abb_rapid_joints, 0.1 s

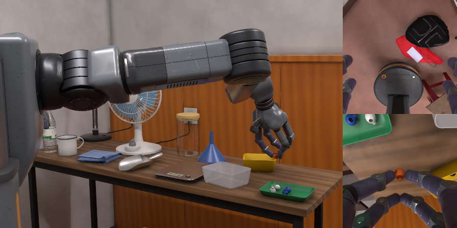R joints 55 105 -72 93 75 -56 -35, 476 -860 115, 24 -38 -89, 84 55 0, 13, tips 22 -16 176, 22 17 176, -22 8 175, -22 -8 175. L joints 80 23 -65 80 -103 109 -37, 616 -2 219, 0 0 -100, 0 -100 0, 151, tips 22 88 176, 22 -88 176, -22 -88 176, -22 88 176. Torso joints 548. Camera -893 -267 464, 98 -16 -15, -17 -99 -2
T_ROB_R: MoveAbsJ [55.3,104.9,-72.3,92.7,75.4,-56.3,-35.3], vmax, fine, tool0;
T_ROB_R: g_MoveTo 13.4;
T_ROB_R: Set_thumb [21.8,-15.8,175.5];
T_ROB_R: Set_index [22.1,16.7,175.7];
T_ROB_R: Set_middle [-22.1,8.0,175.3];
T_ROB_R: Set_ring [-22.1,-8.0,175.3];
T_ROB_L: MoveAbsJ [80.4,22.7,-65.3,79.9,-103.0,108.8,-36.9], vmax, fine, tool0;
T_ROB_L: g_MoveTo 151.3;
T_ROB_L: Set_thumb [22.1,87.6,175.9];
T_ROB_L: Set_index [22.1,-87.7,175.8];
T_ROB_L: Set_middle [-22.1,-87.7,175.8];
T_ROB_L: Set_ring [-22.1,87.7,175.8];
Set_torso [548.5];

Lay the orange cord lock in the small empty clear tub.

T_ROB_R: MoveAbsJ [55.0,106.5,-70.6,100.2,73.8,-59.4,-29.4], vmax, fine, tool0;
T_ROB_R: g_MoveTo 0.0;
T_ROB_R: Set_thumb [21.8,-11.9,174.5];
T_ROB_R: Set_index [22.1,9.7,173.7];
T_ROB_R: Set_middle [-22.1,3.0,173.4];
T_ROB_R: Set_ring [-22.1,-3.0,173.4];
T_ROB_L: MoveAbsJ [80.4,22.7,-65.3,80.0,-103.0,108.7,-36.9], vmax, fine, tool0;
